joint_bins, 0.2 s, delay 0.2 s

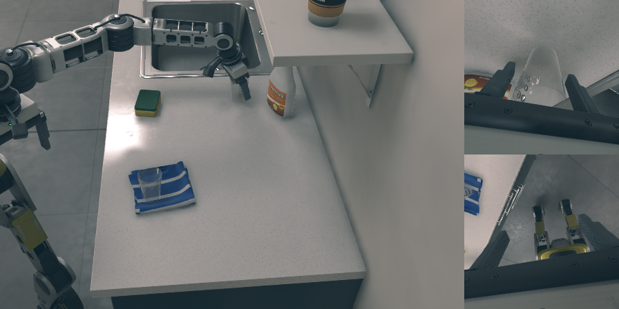R joints 128 7 -89 87 -53 96 -98, 339 41 1182, 0 0 -100, 0 -100 0, 110. L joints 86 85 -89 45 84 -71 -154, 333 775 949, 13 28 -95, -90 43 0, 80. Torso joints 411. Camera 1107 -290 1915, -43 58 -69, 78 63 4

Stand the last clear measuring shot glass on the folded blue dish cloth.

128 128 128 128 128 128 128 255 128 128 128 128 128 128 128 110 128
